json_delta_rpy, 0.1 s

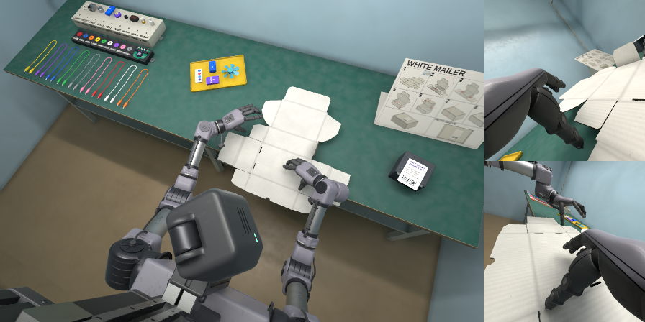R 551 -72 27, 0 40 -91, 57 75 34, 96, tips 15 -12 123, 26 104 125, 5 106 125, -16 106 122, -40 102 103. L 712 185 76, 52 -50 -70, -50 49 -72, 96, tips 15 12 123, 26 -105 124, 5 -107 125, -16 -107 122, -40 -102 103. Base. Camera 170 -109 1109, 31 23 -92, 39 -92 -10

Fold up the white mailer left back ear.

{"left": {"position": {"x": 2.3, "y": -2.3, "z": -8.2}, "rotation": {"roll": -0.7, "pitch": -0.6, "yaw": 0.8}}}
